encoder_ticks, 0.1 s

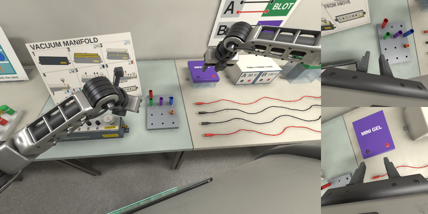R joints 73 71 -85 105 -122 67 61, 498 -387 165, 43 -16 -89, -35 -94 0, 50. L joints 46 21 -66 111 -146 85 39, 430 -13 130, 41 -28 -87, -57 -82 0, 26. Torso joints 474. Base. Head -18 54. Camera 110 -22 538, 56 -18 -81, -31 -95 0
2882,2855,1086,3237,662,2805,2742,50,2574,2284,1298,3315,382,3014,2490,26,474,0,0,2048,1843,2663

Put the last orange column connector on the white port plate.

2882,2855,1086,3237,663,2804,2741,50,2581,2211,1255,3235,383,2954,2424,29,474,0,0,2048,1844,2663
